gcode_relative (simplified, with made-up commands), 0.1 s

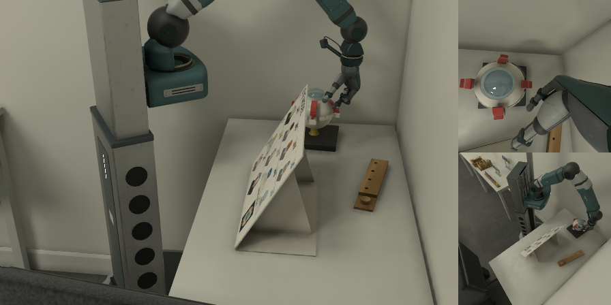R 523 -144 144, -59 -14 -80, 78 18 -60, 40, tips 15 -12 123, 21 47 121, 5 40 64. Base. Camera -426 -1558 887, 34 81 -47, 92 -40 -2

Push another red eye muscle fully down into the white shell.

G91 G1 X-10.1 Y-0.6 Z0.6 A0.0 B0.0 C-7.0 S40.3
